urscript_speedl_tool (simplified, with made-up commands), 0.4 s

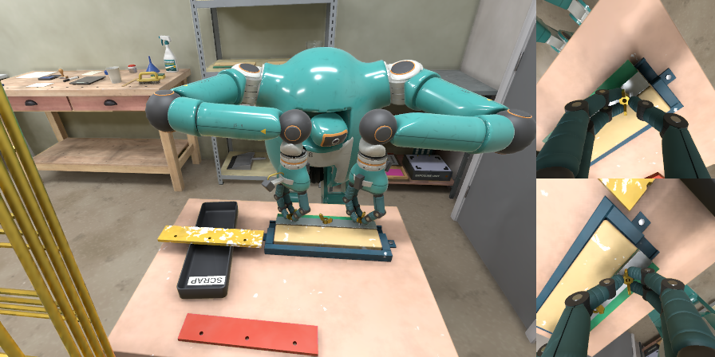R 43 469 573, -1 100 1, -61 -2 79, 5, tips 0 -11 145, 12 10 147, -12 12 146. L 210 469 553, -1 100 1, 61 1 -79, 5, tips 0 12 145, 12 -11 146, -12 -8 147. Base. Camera 525, -2 53 85, 100 4 0

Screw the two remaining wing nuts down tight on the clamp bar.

right: speedl(in_tool([-0.002, 0.000, 0.006, 0.00, 0.00, 0.00]), a=5)
right: rq_move(255)
right: set_thumb([0.000, 0.000, 0.000])
right: set_index([0.000, 0.000, 0.000])
right: set_middle([0.000, 0.000, 0.000])
left: speedl(in_tool([-0.002, 0.001, 0.005, 0.00, 0.00, 0.00]), a=5)
left: rq_move(255)
left: set_thumb([0.000, 0.000, 0.000])
left: set_index([0.000, 0.000, 0.000])
left: set_middle([0.000, 0.000, 0.000])
set_base([0.000, 0.000, 0.000])
